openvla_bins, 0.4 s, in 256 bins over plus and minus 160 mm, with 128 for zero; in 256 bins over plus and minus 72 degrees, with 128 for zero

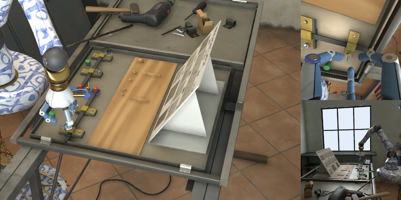R -289 76 1665, -1 79 61, -49 52 -69, 40, tips 0 -28 133, 24 14 133, -24 14 133. Base. Camera 2024, 1 -80 -61

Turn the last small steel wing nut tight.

128 89 98 128 128 128 72 128 128 128 128 128 128 128 128 128 128 128 128
